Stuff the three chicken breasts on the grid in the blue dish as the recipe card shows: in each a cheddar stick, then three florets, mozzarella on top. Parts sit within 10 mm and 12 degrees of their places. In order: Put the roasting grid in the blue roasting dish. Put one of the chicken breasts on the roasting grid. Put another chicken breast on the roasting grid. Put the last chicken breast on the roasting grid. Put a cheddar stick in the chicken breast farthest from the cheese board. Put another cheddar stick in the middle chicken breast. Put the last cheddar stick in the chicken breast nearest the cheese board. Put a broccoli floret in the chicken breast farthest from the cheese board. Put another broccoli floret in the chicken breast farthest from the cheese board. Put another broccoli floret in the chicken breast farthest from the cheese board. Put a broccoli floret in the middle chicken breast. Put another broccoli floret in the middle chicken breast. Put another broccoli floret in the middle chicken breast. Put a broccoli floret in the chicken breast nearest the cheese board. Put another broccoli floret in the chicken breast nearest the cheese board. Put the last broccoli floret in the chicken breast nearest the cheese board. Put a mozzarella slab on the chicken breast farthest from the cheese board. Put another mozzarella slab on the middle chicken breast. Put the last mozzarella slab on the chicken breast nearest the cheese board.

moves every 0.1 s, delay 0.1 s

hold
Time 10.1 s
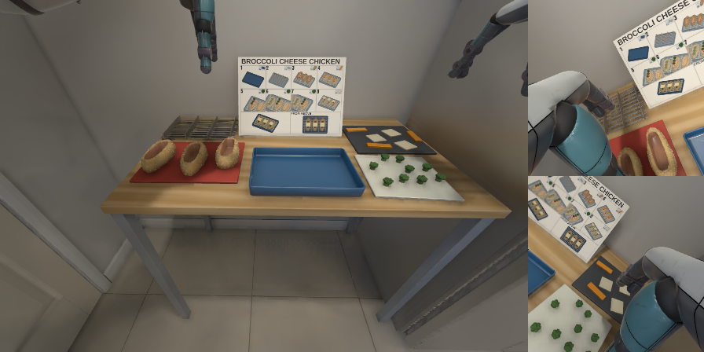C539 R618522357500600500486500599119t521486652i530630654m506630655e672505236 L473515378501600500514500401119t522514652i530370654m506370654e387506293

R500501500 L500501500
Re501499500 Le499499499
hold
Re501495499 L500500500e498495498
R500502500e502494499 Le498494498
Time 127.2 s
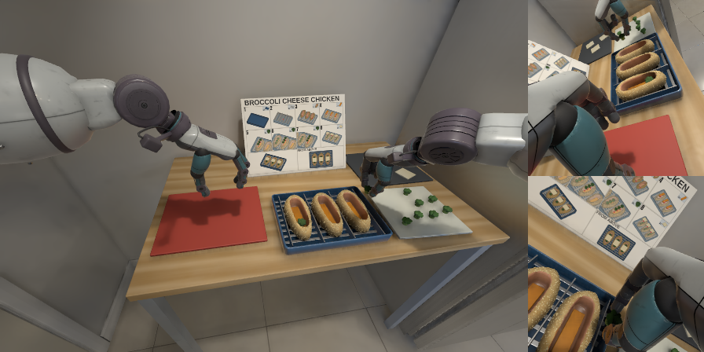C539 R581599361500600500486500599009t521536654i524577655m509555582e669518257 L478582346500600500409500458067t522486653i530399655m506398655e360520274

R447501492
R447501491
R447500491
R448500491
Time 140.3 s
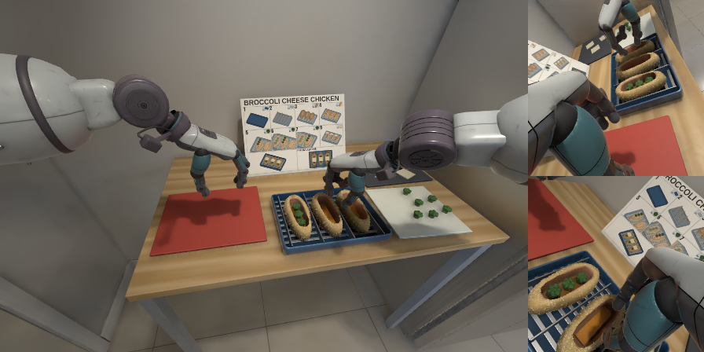C539 R556597349498600500446499584014t521533653i523583655m509553591e665512264 L478582346500600500409500458067t522486653i530399655m506398655e360520274

R558502502500510499500
R559502502499509499500
R558502503499509499500
R557501503499510499500
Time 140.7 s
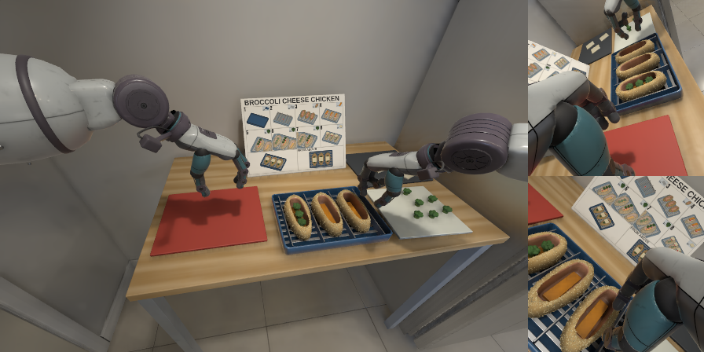C539 R583597350499600501460499592015t521533653i523583655m509555593e675535244 L478582346500600500409500458067t522486653i530399655m506398655e360520274

R557502502500510498500e502551468
R557504502500510498500e499543472
R555508502499510498500e498535476
R550511502500509499500e497527479
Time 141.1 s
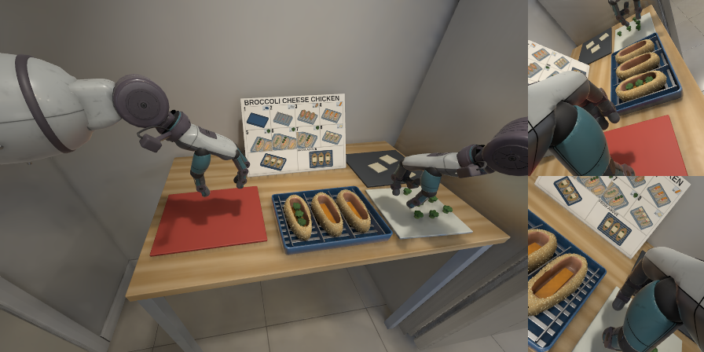C539 R606598351499600500473499596015t521533653i523583655m509555593e676557230 L478582346500600500409500458067t522486653i530399655m506398655e360520274

R540513502500507499500e498518483
R529512501500505499500e498512489
R517508501500504498500e499506495
R507504501
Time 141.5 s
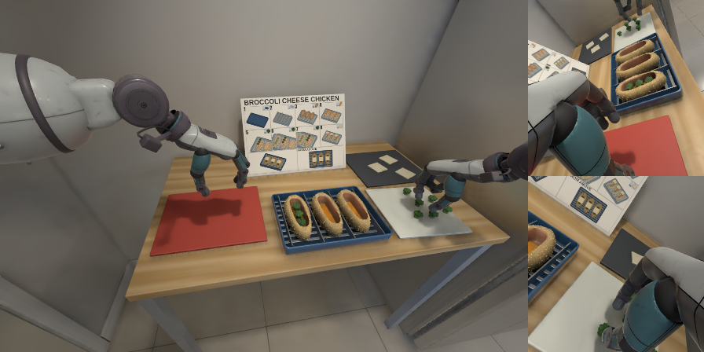C539 R623603351499600500483500599015t521533653i523583655m509555593e675567223 L478582346500600500409500458067t522486653i530399655m506398655e360520274

hold
R500500500
hold
R500505501t500497500i499503500
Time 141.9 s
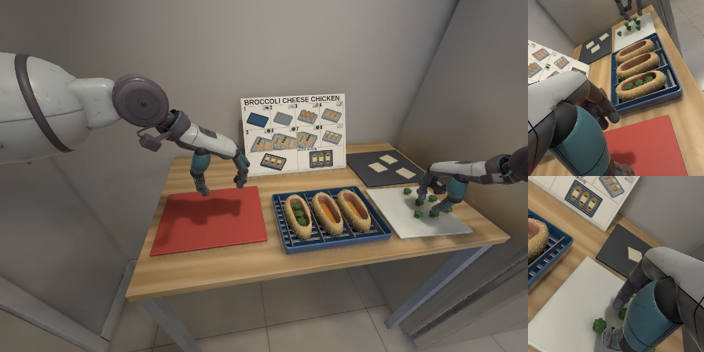C539 R625604352500600500485500599015t521533653i523583655m509555593e675567222 L478581346500600500409500458067t522486653i530399655m506398655e360520274

R499513502t500494500i499505500
R499520502t500495500
R500525502
R500524501500500501500
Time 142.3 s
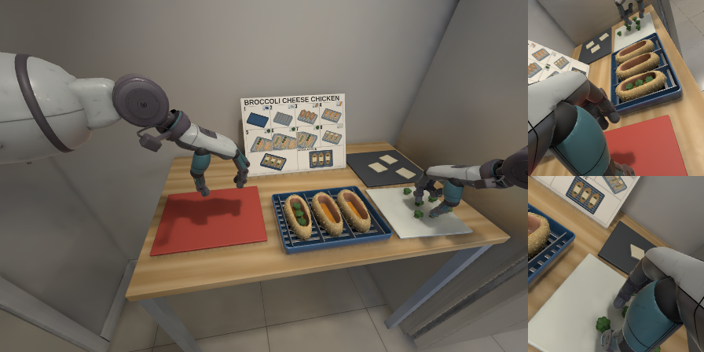C539 R625609352500600500485500599022t521529653i522587655m509555593e675567222 L478581346500600500409500458067t522486653i530399655m506398655e360520274

R500520500
R500512500500500500500
R500505500
hold
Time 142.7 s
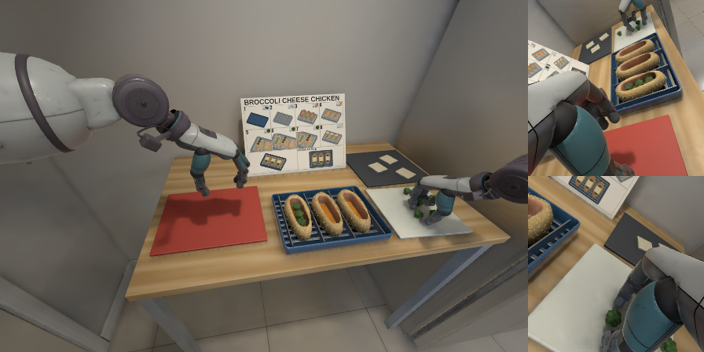C539 R625617352500600500485500599023t521528653i522588655m509555593e674568222 L478581346500600500409500458067t522486653i530399655m506398655e360520274

hold
R499500500t501505500i501495500
R498499500t501506500i501493500
Rt500506500
Rt500505500i501494500
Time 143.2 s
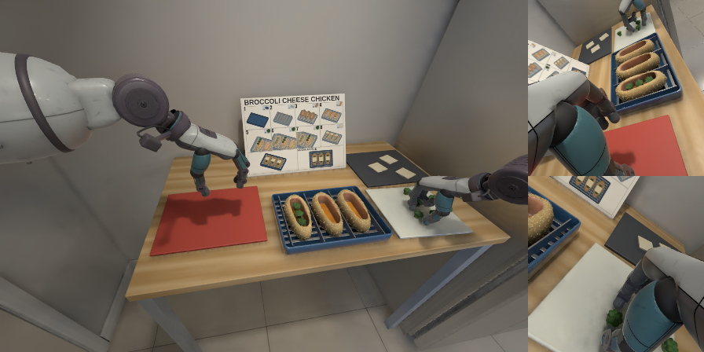C539 R624617352500600500485500599017t522531653i523584655m509555593e674568222 L478581346500600500409500458067t522486653i530399655m506398655e360520274

Ri501494500
Rt500504500i501494500
Rt499500500i500498500
R500499500t500504499i500496499m500500498
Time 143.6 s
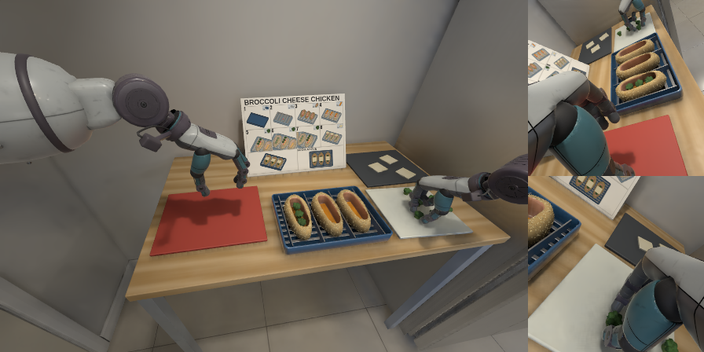C539 R624617352500600500485500599010t522535653i524578655m509555593e674568222 L478581346500600500409500458067t522486653i530399655m506398655e360520274

Rt501506498i501494498m500499496
R500498500
R500492500t501507498i501493498m500500496
R500483500t501507499m500500496
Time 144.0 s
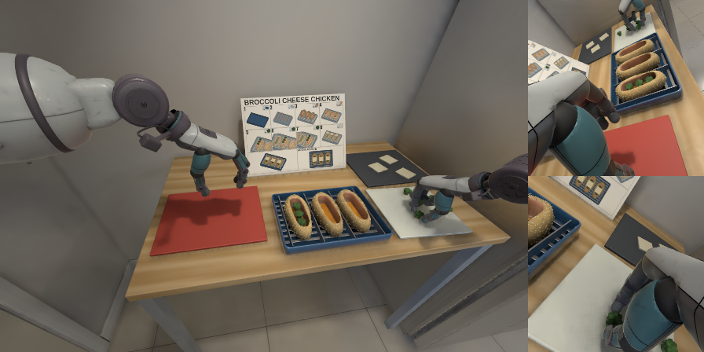C539 R624616352500600500485500599009t521536653i524577655m509554590e674568222 L478581346500600500409500458067t522486653i530399655m506398655e360520274

R498471500m500500496
R493464499
R477465498m500500496
R461473497
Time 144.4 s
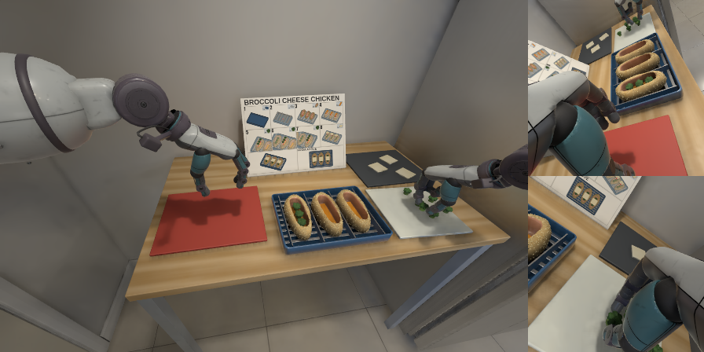C539 R624608352500600500485500599009t521536653i524577655m509554586e675566223 L478581346500600500409500458067t522486653i530399655m506398655e360520274

R450485497
R446494497500500500500m500501498
R445500496
R445501496
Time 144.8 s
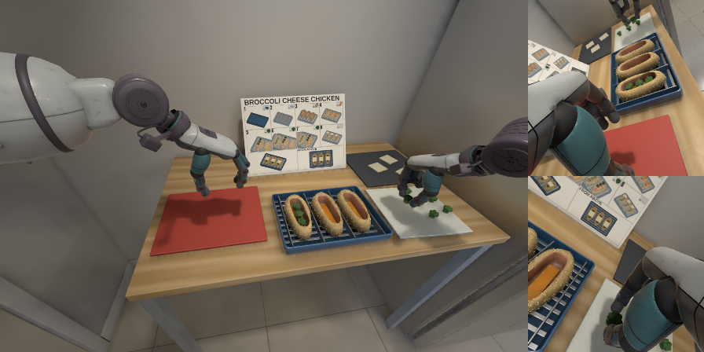C539 R604598351500600500485500599009t521536653i524577655m509554582e676554233 L478581346500600500409500458067t522486653i530399655m506398655e360520274

R445501496
R444500496e485434545
R444501496500499501500e478440548
R444502496
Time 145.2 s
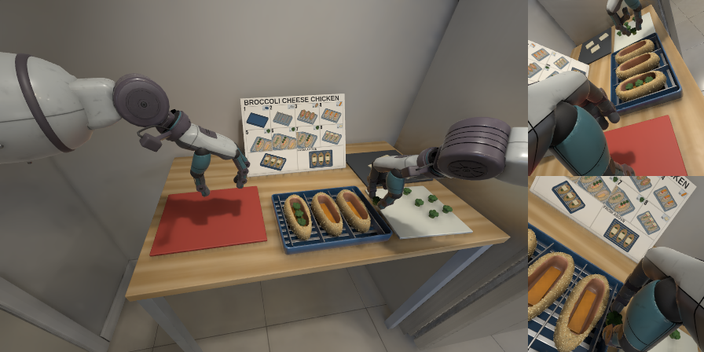C539 R581598349501600500486500599009t521536653i524577655m509555581e673527250 L478582346500600500409500458067t522486653i530399655m506398655e360520274

R449501497 L500501500
R455501497
R466500497
R476500498
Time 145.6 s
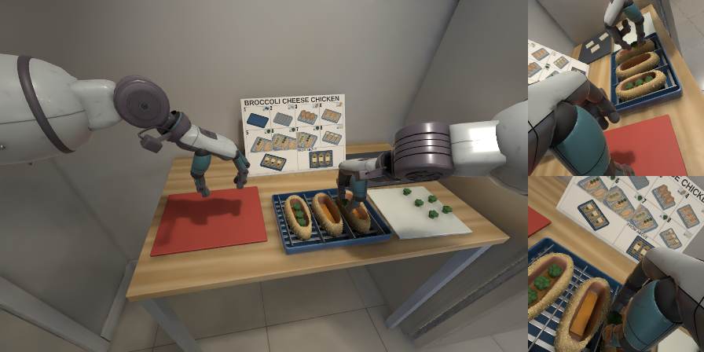C539 R560599348500600500485500599009t521536653i524577655m509555581e661507270 L478582346500600500409500458067t522486653i530399655m506398655e360520274

R488500499
R497500499500499500500
hold
R500500500
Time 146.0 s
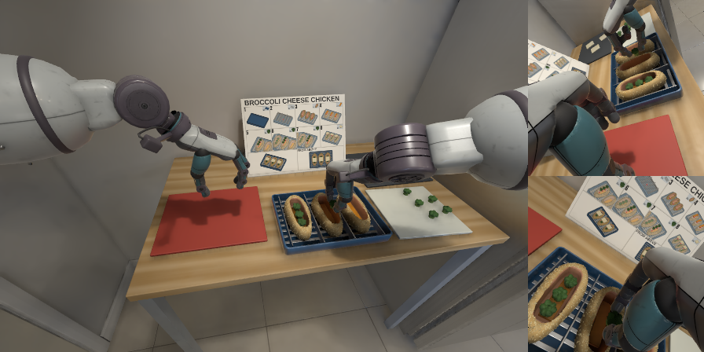C539 R553600347500600500485500599009t521536653i524577655m509555581e656503276 L478582346500600500409500458067t522486653i530399655m506398655e360520274

R500502500
R499508501
R498515502501499501500
R499521501
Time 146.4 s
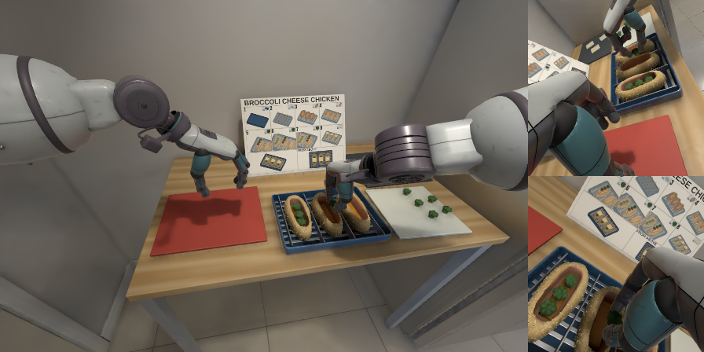C539 R553601347500600500484500599009t521536653i524577655m509555581e655503276 L478582347500600500409500458067t522486653i530399655m506398655e360520274

R500523500
R501519500
R500513500
R500507500
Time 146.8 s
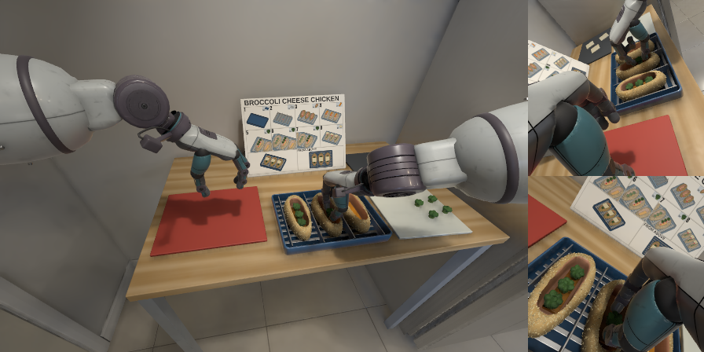C539 R553609348499600500483499599009t521536653i524577655m509555581e655506279 L478582346500600500409500458067t522486653i530399655m506398655e360520274

hold
hold
hold
R500499502496500499500t501503499i500497499
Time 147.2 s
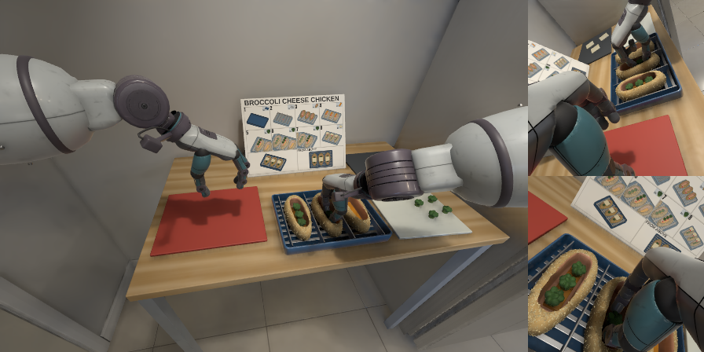C539 R553611348499600501483499599009t521536653i524577655m509555581e654507280 L478582346500600500409500458067t522486653i530399655m506398655e360520274

R499498504492500498500t501500500i500499500
R498498504490500498500t500499500i500501500
R499498502488500498500
R500497500485500498500t500499500i500501500e484482510
